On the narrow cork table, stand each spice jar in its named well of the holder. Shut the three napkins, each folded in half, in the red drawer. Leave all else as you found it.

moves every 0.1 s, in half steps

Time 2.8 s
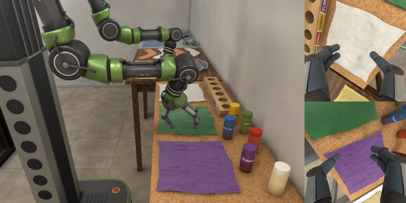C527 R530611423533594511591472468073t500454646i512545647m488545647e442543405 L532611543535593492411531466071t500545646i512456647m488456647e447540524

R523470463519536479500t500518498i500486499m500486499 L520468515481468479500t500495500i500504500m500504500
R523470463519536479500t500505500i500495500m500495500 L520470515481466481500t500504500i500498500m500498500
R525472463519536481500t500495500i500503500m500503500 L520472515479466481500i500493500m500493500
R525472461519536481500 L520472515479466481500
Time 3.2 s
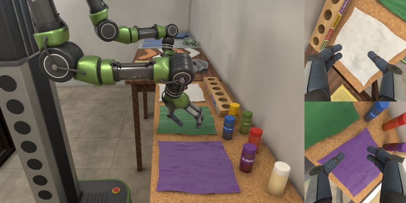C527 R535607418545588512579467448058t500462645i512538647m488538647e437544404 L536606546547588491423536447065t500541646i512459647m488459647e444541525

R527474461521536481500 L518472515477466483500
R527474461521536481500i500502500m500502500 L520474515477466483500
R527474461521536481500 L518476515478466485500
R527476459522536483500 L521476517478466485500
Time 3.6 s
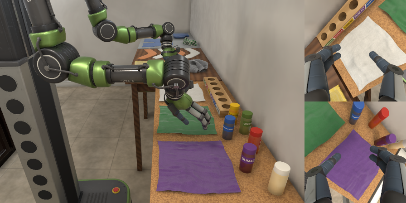C527 R539602412556582512563467430070t500456645i512543647m488543647e434544403 L539602548557582490438534429069t500543646i512457646m488457646e443541526

R527476459522536483500 L518476515478466485500
R527478459522538485500 L518478515476466485500
R527478459522538485500 L518480515476466485500
R529480459524536485500 L518480515476466487500
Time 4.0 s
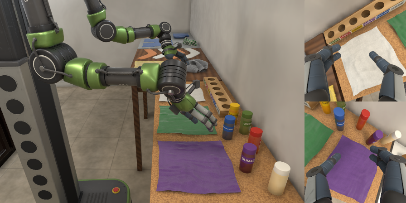C527 R544599405565576509545472415070t500456645i512543647m488543647e432544403 L543598551565576491455528415069t500543646i512457646m488457646e441542527

R529480457524536485500 L519480517476466487500
R531482457524536487500 L518482515476466487500
R529484457524536487500 L518484515476468489500
R529486459524534489500 L518486515476470489500
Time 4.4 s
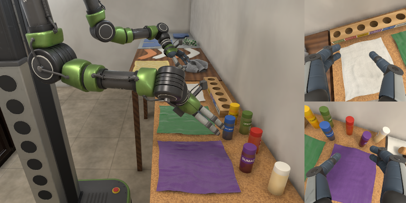C527 R550596399571570505525481405070t500456645i512543647m488543647e432544402 L546596554571570494474519405069t500543646i512457646m488457646e439542527

R527486461522532489500 L516486514478472491500
R527488463522530491500 L514488514478474491500
R523490467518526493500 L512492512480476493500
R519492471516522494500 L510492510484480494500
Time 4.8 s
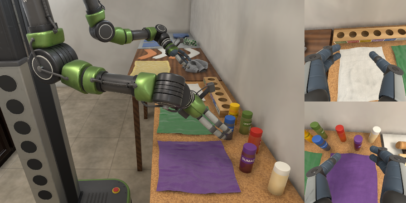C527 R554594393575566501508492401070t500456645i512543647m488543647e432544402 L549594556575566497489507401069t500543646i512457646m488457646e439542527

R515492476514518496500 L508494508486484496500
R511494482512516496500 L506494506490488496500
R508496488 L504496504492490496500
R504498494504506498500
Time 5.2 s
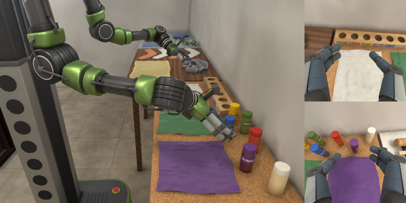C527 R557593389576565499499499400070t500456645i512543647m488543647e433544401 L551593557576564498497501400069t500543646i512457646m488457646e439542527

L498498500
hold
R498498498
hold
hold
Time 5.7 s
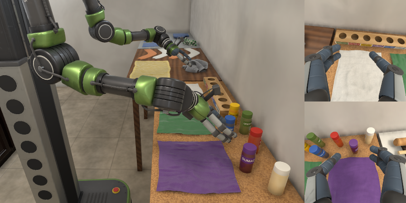C527 R557593389577564498498500400070t500456645i512543647m488543647e433544401 L551593557577564499498500400069t500543646i512457646m488457646e439542527

hold
hold
R496496500 L496498498
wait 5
L498496500
Re502508500 Le502508500
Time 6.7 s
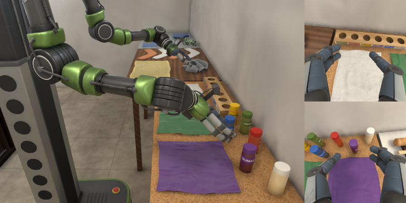C527 R557593389577564498498500400070t500456645i512543647m488543647e433544401 L551593557577564499498500400069t500543646i512457646m488457646e438542527

hold
R498498498e500520500 Le500520500
Re500524500 Le500524500
Re500532500 Le500532498
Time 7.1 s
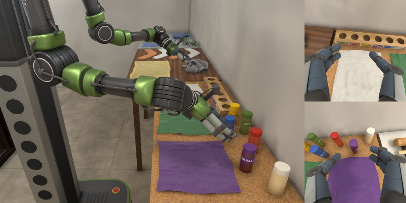C527 R557593389577564498498500400070t500456645i512543647m488543647e433547401 L551593557577564499498500400069t500543646i512457646m488457646e438545527

R498496500e500534500 Le500534498
Re500538500 Le500538500
Re500540500 Le500540500
Re500544500 Le500544500
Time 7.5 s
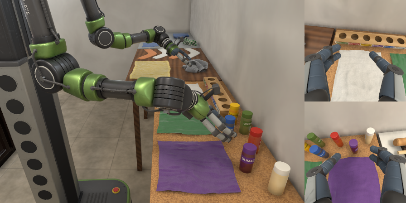C527 R557593389577564498498500400070t500456645i512543647m488543647e432552402 L551593557577564499498500400069t500543646i512457646m488457646e437550526

Re502548500 Le502548500
Re502552500 Le502550502
Re504554498 Le504554502
Re506556498 Le504554502
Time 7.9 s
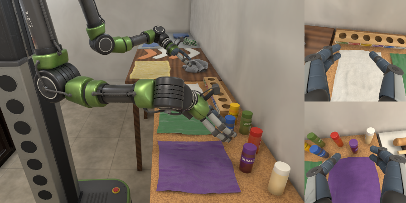C527 R557593389577564498498500400070t500456645i512543647m488543647e432560402 L551593557577564499498500400069t500543646i512457646m488457646e437558526

Re506556498 L498496500500500500500e506556504
Re508556498 Le506556504
Re510556496 Le508554506
Re512556496 Le508554506
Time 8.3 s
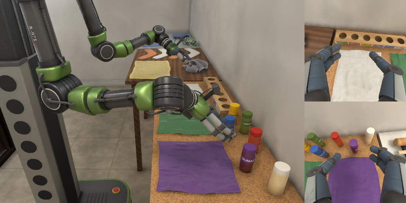C527 R557593389577564498498500400070t500456645i512543647m488543647e433569401 L551593557577564499498500400069t500543646i512457646m488457646e438567526

Re512556496 Le510554506
Re514556496 Le510554508
Re514556494 Le512554508
Re516556494 Le512554508
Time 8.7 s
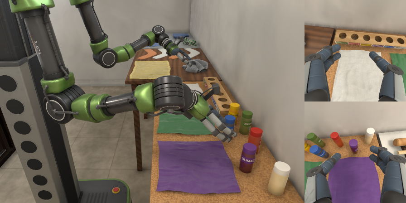C527 R557593389577564498498500400070t500456645i512543647m488543647e435578401 L551593557577564499498500400069t500543646i512457646m488457646e439576527

Re518556493 Le514554510
Re520556493 Le514554510
Re522556491 Le516552512
Re522554491 L498500498e516552512
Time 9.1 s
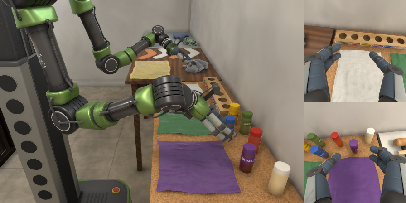C527 R557593389577564498498500400070t500456645i512543647m488543647e438587400 L551592557577564499498500400069t500543646i512457646m488457646e441584529

Re524554491 Le518550511
Re524552491 Le518550513
Re526552491 Le520550513
Re524548491 Le518546513
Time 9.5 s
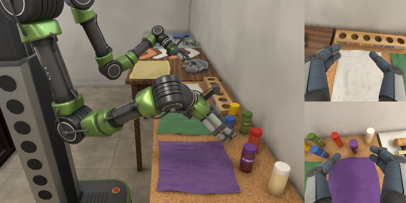C527 R557593389577564498498500400070t500456645i512543647m488543647e442597398 L551593557577564499498500400069t500543646i512457646m488457646e444594531

Re522542491 Le518540511
R498500500e520534493 Le516532512
Re516528494 L498500500e512526510
Re514524496 Le512522508
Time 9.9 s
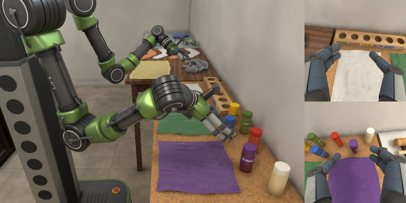C527 R557593389577564498498500400070t500456645i512543647m488543647e444602397 L551593557577564499498500400069t500543646i512457646m488457646e446598532

hold
Re510516496 L498500500e508514506
R498500498 Le506510504
hold
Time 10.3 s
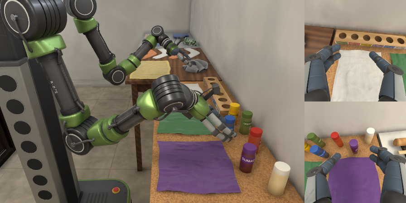C527 R557593389577564498498500400070t500456645i512543647m488543647e446604397 L551593557577564499498500400069t500543646i512457646m488457646e447601533

hold
hold
R506514502t500502500i500498500m500498500
R518528503t500505500i500495500m500495500
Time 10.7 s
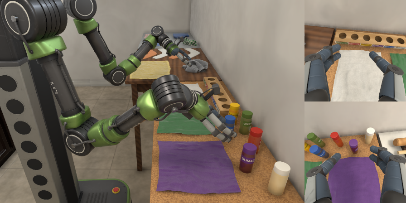C527 R557593389577564498498500400070t500456645i512543647m488543647e446605397 L551593557577564499498500400069t500543646i512457646m488457646e447601533

R532546507
R542558509t500505500i500495500m500495500
R550566509t500504500
R556570506t500512499i500491499m500491499
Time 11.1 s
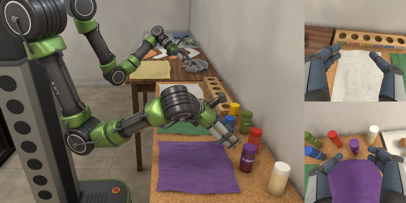C527 R563601390577564498498500400059t500462645i512537647m488537647e447604397 L551593557577564499498500400069t500543646i512457646m488457646e447601533

R556566504t500504500i500497500m500497500
R554560502t500499500i500501500m500501500
R548552501i500503501m500503501
R544542499i500502500m500502500
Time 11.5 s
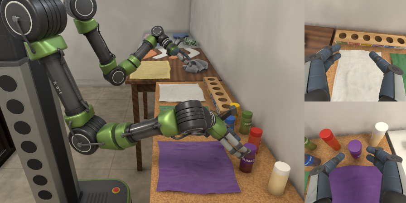C527 R572611391577564498498500400054t500465645i512535647m488535647e451603397 L551593557577564499498500400069t500543646i512457646m488457646e447601533

R536534497
R528526497
R518516497
hold
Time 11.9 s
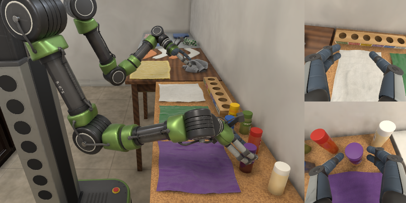C527 R578616390577564498498500400055t500463645i512536646m488536646e454602396 L551593557577564499498500400069t500543646i512457646m488457646e447601533

hold
hold
hold
Rt500505500i500495500m500495500
hold
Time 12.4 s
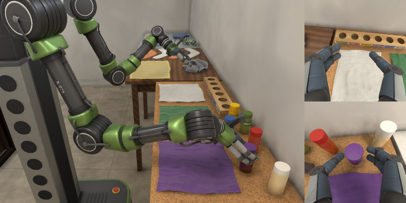C527 R578617390577564498498500400052t500465645i512534647m488534647e454602396 L551593557577564499498500400069t500543646i512457646m488457646e447601533

Ri500495500m500495500
Rt500504500i500495500m500495500
Rt500504500i500495500m500495500
Rt500504500i500495500m500495500
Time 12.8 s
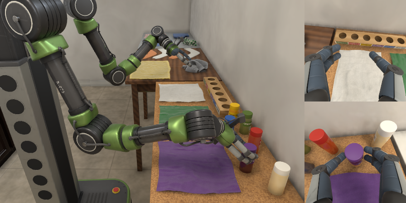C527 R578617390577564498498500400041t500470645i512528647m488528647e454602396 L551593557577564499498500400069t500543646i512457646m488457646e447601533

Rt500504500i500495500m500495500
Rt500501500i500495500m500495500
Rt500499500i500495500m500500499
Rt500502500i500499500m500498500
Rt500508499i500496499m500495499
Rt500513497i500493498m500491498
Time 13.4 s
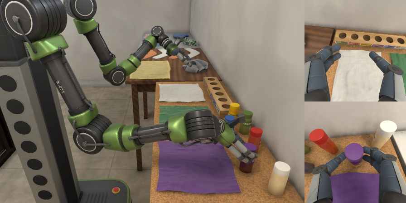C527 R578617390577564498498500400037t500471645i512525647m488526647e454602396 L551593557577564499498500400069t500543646i512457646m488457646e447601533

Rt500510497i500494498m500493498
Rt500510498i500493498m500492498
Rt500509498i500492498m500491498
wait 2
R498482500
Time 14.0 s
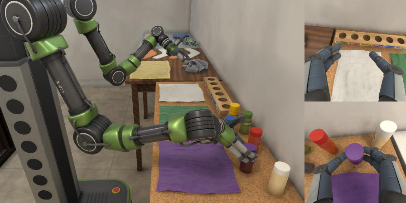C527 R578617390577564498498500400035t500473645i512524647m488526647e454602396 L551593557577564499498500400069t500543646i512457646m488457646e447601533

R498462500
R498434500
R498414502
R498398512
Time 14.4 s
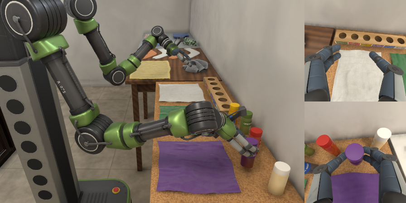C527 R578609390577564498498500400035t500473645i512524647m488526647e456602396 L551593557577564499498500400069t500543646i512457646m488457646e447601533

R501392526t500511497i500491497m500490497
R501398550t500512496i500490497m500489497
R504410570t500513496m500488497
R505434592
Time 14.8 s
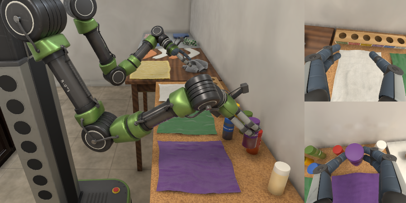C527 R579593397577564498498500400035t500473645i512524646m488525646e462599396 L551593557577564499498500400069t500543646i512457646m488457646e447601533

R505456606
R505476616
R507488620
R508494622
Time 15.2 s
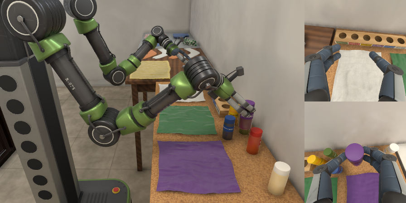C527 R580588414577564498498499400035t500473645i512524646m488525646e464599402 L551593557577564499498500400069t500543646i512457646m488457646e447601533

R507498620
R505498620
R505498620
R505496620
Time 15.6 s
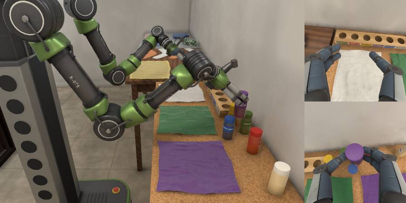C527 R582588433577564498498499400035t500473645i512524646m488525647e466598409 L551593557577564499498500400069t500543646i512457646m488457646e447601533

R507498620
R507498620
R507496620
R505498620
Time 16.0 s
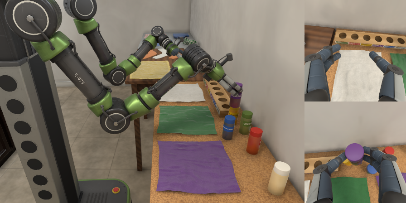C527 R583588453577564498498499400035t500473645i512524646m488525647e468596416 L551593557577564499498500400069t500543646i512457646m488457646e447601533

R505498620
R505498620
R505496620
R505496620
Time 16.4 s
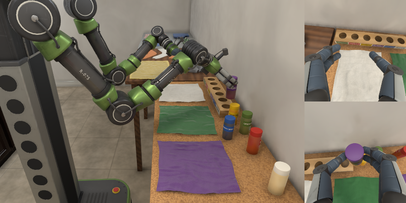C527 R585588472577564498498499400035t500473645i512524646m488525647e471593424 L551593558577564499498500400069t500543646i512457646m488457646e447601533

R507496620
R507498620
R505498620
R505500618
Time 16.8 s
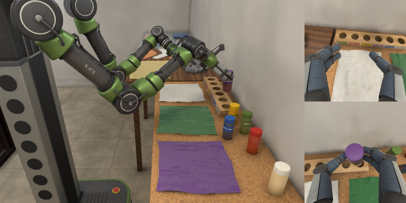C527 R586588491577564498498499400035t500473645i512524646m488525647e475587434 L551593558577564499498500400069t500543646i512457646m488457646e447601533

R505504618
R505512614
R505520606
R503532590
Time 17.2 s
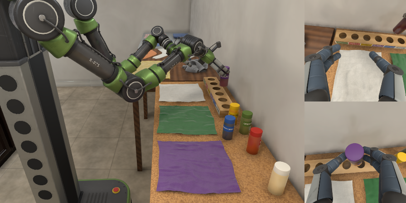C527 R588590510577564498498499400035t500473645i512524646m488525647e478580444 L551593558577564499498500400069t500543646i512457646m488457646e447601533

R502544572
R501552550
R501554532
R499548518
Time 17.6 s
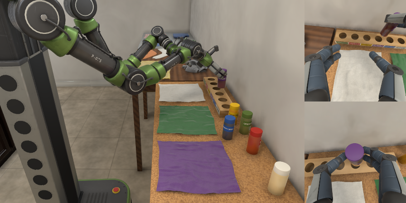C527 R588598520577564498498499400035t500473645i512524646m488525647e479576449 L551593558577564499498500400069t500543646i512457646m488457646e447601533

R496540510
R496524504
hold
hold
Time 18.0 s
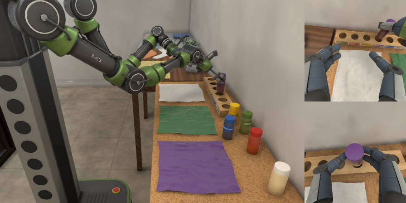C527 R588603522577564498498499400035t500473645i512524646m488525647e479576449 L551593558577564499498500400069t500543646i512457646m488457646e447601533

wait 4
R498496496
hold
hold
hold
R498504496
R496512496
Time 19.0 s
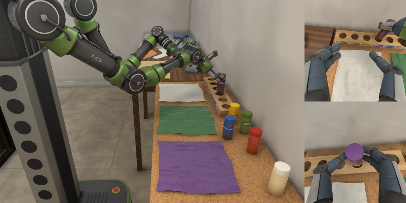C527 R588603522577564498498500400035t500473645i512524646m488525647e479576449 L551593558577564499498500400069t500543646i512457646m488457646e447601533

R496520496
R496522496
R496524498
R496526498
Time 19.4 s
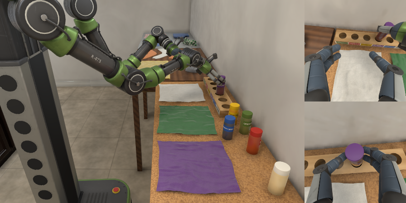C527 R588607521577564498498500400035t500473645i512524646m488525647e479577449 L551593558577564499498500400069t500543646i512457646m488457646e447601533

R496526498
R498524498
R498522498
R498520498
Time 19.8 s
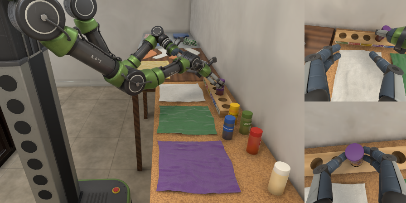C527 R588612521577564498498499400035t500473645i512524646m488525647e478577449 L551593558577564499498500400069t500543646i512457646m488457646e447601533

R498516498
R498512498
R498508498
hold
